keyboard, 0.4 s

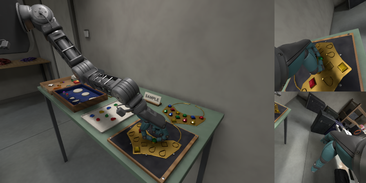R -476 190 392, 0 100 0, 44 0 -90, 96, tips 15 -12 123, 21 106 124, 4 106 125, -13 107 122. L 59 379 412, 1 100 0, -99 1 16, 6, tips 17 -32 105, 18 -61 107, 7 -44 63, -10 -42 56. Base. Camera 394, -1 39 92, 100 2 0

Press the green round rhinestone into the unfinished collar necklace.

L> d6 r15 s5 thumb 0 10 3 index -2 -12 4
